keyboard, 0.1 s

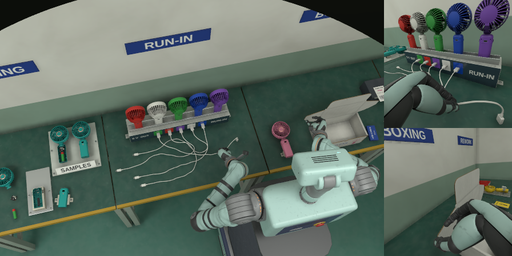R 604 1639 777, -41 62 67, 85 1 52, 14, tips 13 21 105, 13 58 105, 6 37 62. L 211 1795 682, 27 77 58, 91 0 -41, 0, tips 13 -33 106, 15 -43 106, 5 -38 54. Base. Camera 1894, 2 91 41, 100 -2 0

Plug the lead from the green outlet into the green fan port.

L> a4 f10 s8
